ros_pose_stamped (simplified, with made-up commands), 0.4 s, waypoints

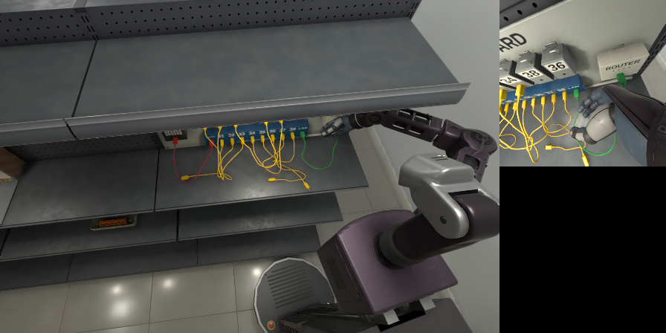R 511 -153 1254, -3 83 -56, 69 -39 -61, 26, tips 13 20 104, 18 59 105, 3 59 105, -10 59 103, -23 61 92. Base. Camera 33 276 2001, 48 -14 -87, -29 -96 -1
pose: {position: {x: 0.5111, y: -0.1533, z: 1.2536}, orientation: {x: -0.818, y: -0.333, z: -0.164, w: 0.440}}
gripper: {position: 0.0260}
thumb: {thumb_x: 0.0126, thumb_y: 0.0203, thumb_z: 0.1044}
index: {index_x: 0.0178, index_y: 0.0590, index_z: 0.1049}
middle: {middle_x: 0.0032, middle_y: 0.0589, middle_z: 0.1049}
ring: {ring_x: -0.0101, ring_y: 0.0588, ring_z: 0.1025}
little: {little_x: -0.0233, little_y: 0.0609, little_z: 0.0918}
base: {forward: 0.0000, left: 0.0000, turn_left: 0.000}

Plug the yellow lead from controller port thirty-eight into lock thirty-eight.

pose: {position: {x: 0.4824, y: -0.1358, z: 1.2369}, orientation: {x: -0.734, y: -0.553, z: -0.137, w: 0.370}}
gripper: {position: 0.0261}
thumb: {thumb_x: 0.0127, thumb_y: 0.0205, thumb_z: 0.1041}
index: {index_x: 0.0178, index_y: 0.0594, index_z: 0.1055}
middle: {middle_x: 0.0032, middle_y: 0.0597, middle_z: 0.1056}
ring: {ring_x: -0.0101, ring_y: 0.0588, ring_z: 0.1026}
little: {little_x: -0.0233, little_y: 0.0607, little_z: 0.0918}
base: {forward: 0.0002, left: 0.0000, turn_left: 0.001}
